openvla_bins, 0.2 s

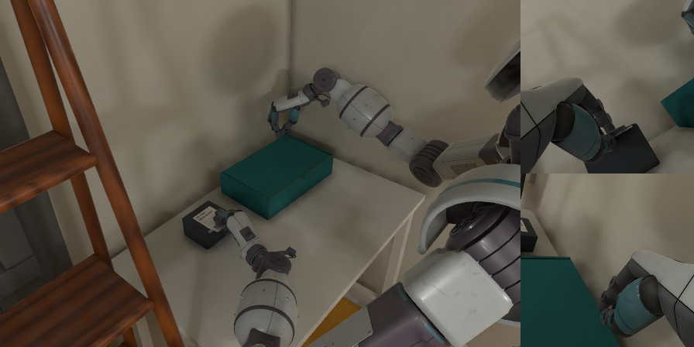R 71 -154 1601, -19 78 59, -98 -20 -6, 0, tips 19 51 151, 31 63 154, 6 62 154. L -109 159 1356, -54 4 84, 35 92 19, 0, tips 22 -52 151, 30 -71 154, 6 -71 153. Base. Camera 999, -1 -81 -58

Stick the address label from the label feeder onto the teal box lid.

128 128 128 128 128 128 0 128 129 127 128 127 127 128 128 128 128 128 129 128 128 128 0 128 128 128 127 129 128 128 128 128 128 128 128
